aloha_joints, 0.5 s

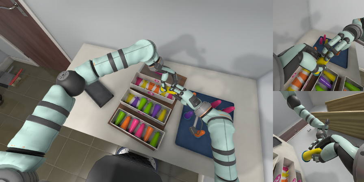R joints 22 28 -9 113 96 -50 -26, 491 -87 263, 42 66 -63, 32 54 78, 17, tips 13 25 104, 18 54 105, 4 55 105. L joints 83 27 -63 64 132 -77 39, 509 -68 253, -61 -30 -73, -66 70 27, 28, tips 13 -19 104, 18 -58 105, 4 -60 105. Torso joints 282. Base. Camera 237 -29 760, 39 17 -91, 31 -95 -5
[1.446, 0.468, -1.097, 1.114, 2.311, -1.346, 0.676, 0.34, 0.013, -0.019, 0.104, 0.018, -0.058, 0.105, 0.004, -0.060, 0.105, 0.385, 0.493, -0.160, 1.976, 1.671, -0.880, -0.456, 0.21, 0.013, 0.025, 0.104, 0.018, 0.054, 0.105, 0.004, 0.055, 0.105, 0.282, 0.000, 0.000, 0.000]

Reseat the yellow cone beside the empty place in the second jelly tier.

[1.456, 0.463, -1.092, 1.091, 2.324, -1.363, 0.671, 0.47, 0.013, -0.014, 0.104, 0.018, -0.064, 0.105, 0.003, -0.065, 0.106, 0.385, 0.493, -0.160, 1.977, 1.671, -0.880, -0.456, 0.03, 0.014, 0.035, 0.101, 0.017, 0.049, 0.103, 0.004, 0.052, 0.104, 0.282, 0.000, 0.000, 0.000]
